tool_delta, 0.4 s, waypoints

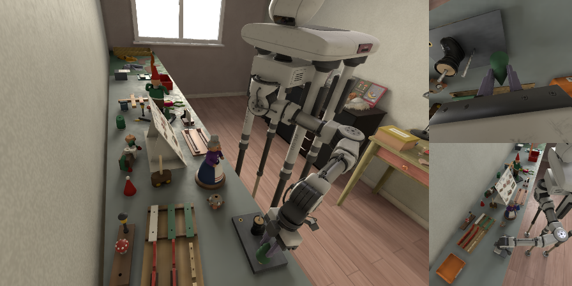R 221 615 368, -25 97 -7, 28 0 -96, 27. Base. Camera 716, 5 55 83, 100 -9 0

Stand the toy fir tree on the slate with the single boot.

R502500509500500500496 B500500500
